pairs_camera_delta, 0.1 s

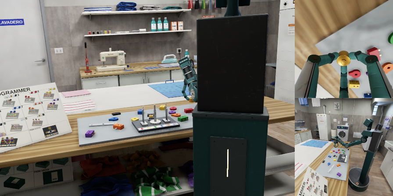R 281 2 1650, 5 97 24, -68 21 -70, 30, tips 0 -23 151, 20 11 150, -20 12 151. Base. Camera 473, -5 -97 -23

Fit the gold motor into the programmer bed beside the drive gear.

position x=+0 y=+0 z=+0 grip=-15 thumb thumb_x=+0 thumb_y=+24 thumb_z=-13 index index_x=-29 index_y=-17 index_z=-19 middle middle_x=+30 middle_y=-18 middle_z=-21 | base forward=+0 left=+0 turn_left=+0.0
